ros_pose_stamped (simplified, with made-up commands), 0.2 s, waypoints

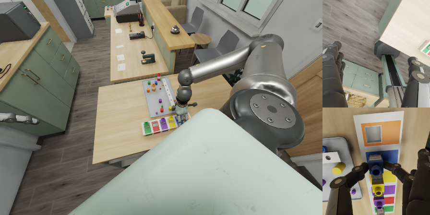R 307 -352 933, -4 -1 -100, -91 40 3, 26, tips 0 -23 145, 23 85 142, 0 21 146, -23 81 144. L 491 269 1253, 0 0 -100, 0 -100 0, 126, tips 0 76 145, 23 -74 147, 0 -74 147, -23 -74 147. Base. Head -38 57. Camera 110 -44 1576, 43 -34 -84, -62 -79 0
right_pose: {position: {x: 0.3067, y: -0.3518, z: 0.9329}, orientation: {x: 0.546, y: -0.837, z: -0.006, w: 0.018}}
right_gripper: {position: 0.0261}
right_thumb: {thumb_x: 0.0000, thumb_y: -0.0232, thumb_z: 0.1447}
right_index: {index_x: 0.0230, index_y: 0.0850, index_z: 0.1424}
right_middle: {middle_x: 0.0000, middle_y: 0.0206, middle_z: 0.1464}
right_ring: {ring_x: -0.0230, ring_y: 0.0806, ring_z: 0.1442}
left_pose: {position: {x: 0.4911, y: 0.2685, z: 1.2531}, orientation: {x: -1.000, y: 0.000, z: 0.001, w: 0.000}}
left_gripper: {position: 0.1261}
left_thumb: {thumb_x: 0.0000, thumb_y: 0.0757, thumb_z: 0.1449}
left_index: {index_x: 0.0230, index_y: -0.0740, index_z: 0.1466}
left_middle: {middle_x: 0.0000, middle_y: -0.0740, middle_z: 0.1466}
left_ring: {ring_x: -0.0230, ring_y: -0.0740, ring_z: 0.1466}
base: {forward: 0.0000, left: 0.0000, turn_left: 0.000}
head: {pan: -0.663, tilt: 0.994}

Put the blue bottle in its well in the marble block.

right_pose: {position: {x: 0.3067, y: -0.3518, z: 0.9529}, orientation: {x: 0.546, y: -0.837, z: -0.006, w: 0.018}}
right_gripper: {position: 0.0434}
right_thumb: {thumb_x: 0.0000, thumb_y: -0.0319, thumb_z: 0.1447}
right_index: {index_x: 0.0230, index_y: 0.0960, index_z: 0.1349}
right_middle: {middle_x: 0.0000, middle_y: 0.0296, middle_z: 0.1464}
right_ring: {ring_x: -0.0230, ring_y: 0.0931, ring_z: 0.1367}
left_pose: {position: {x: 0.4911, y: 0.2689, z: 1.2529}, orientation: {x: -1.000, y: 0.000, z: 0.001, w: 0.000}}
base: {forward: -0.0002, left: 0.0002, turn_left: 0.001}
